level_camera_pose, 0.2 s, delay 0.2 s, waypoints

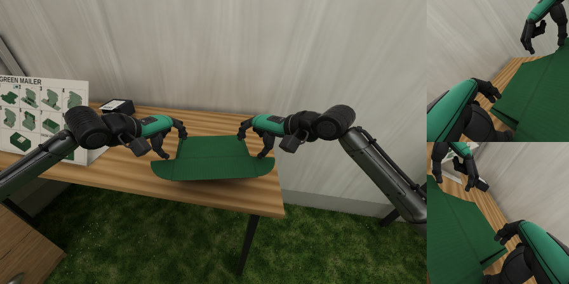R 113 295 391, -21 93 29, -60 -35 72, 64, tips 15 6 124, 24 84 125, 6 84 125, -10 40 66, -21 39 59. L -115 288 380, 20 93 32, -52 38 -77, 61, tips 15 -9 124, 24 -85 126, 6 -85 125, -10 -40 66, -22 -39 59. Base. Head 0 21. Camera 1203, 0 59 81, 100 0 0
R528574348479593529440465572064t500500500i500500500m500500500r500500500l500500500 L471572345520593532448538423061t500500500i500500500m500500500r500500500l500500500 B500500500 E500500

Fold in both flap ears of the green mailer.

R527573348477592532450460577042t501519499i499491499m500491499r499500497l500500498 L472571345522591535459541419056t500499500i500502500m500502500 E501501
